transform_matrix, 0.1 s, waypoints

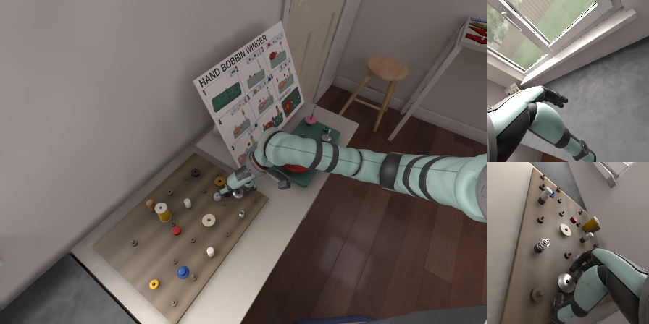R 372 -480 9, -2 -6 -100, 99 17 -3, 28, tips 13 11 91, 13 67 92, 5 37 62. L 537 159 319, 0 0 -100, -100 0 0, 81, tips 13 10 103, 18 -89 104, 3 -90 105. Base. Camera 402 -136 612, -7 -60 -79, -100 8 3
right matrix: -0.168 0.986 -0.022 0.372 0.984 0.166 -0.056 -0.480 -0.052 -0.031 -0.998 0.009; gripper: 0.028; thumb: 0.013 0.011 0.091; index: 0.013 0.067 0.092; middle: 0.005 0.037 0.062
left matrix: 0.000 -1.000 -0.003 0.537 -1.000 0.000 0.002 0.159 -0.002 0.003 -1.000 0.319; gripper: 0.081; thumb: 0.013 0.010 0.103; index: 0.018 -0.089 0.104; middle: 0.003 -0.090 0.105
base: 0.000 0.000 0.000

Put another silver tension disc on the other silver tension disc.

right matrix: -0.162 0.987 -0.013 0.372 0.986 0.161 -0.048 -0.480 -0.045 -0.021 -0.999 0.009; gripper: 0.011; thumb: 0.014 0.024 0.091; index: 0.014 0.055 0.092
left matrix: 0.001 -1.000 -0.002 0.538 -1.000 -0.001 0.001 0.159 -0.001 0.002 -1.000 0.318
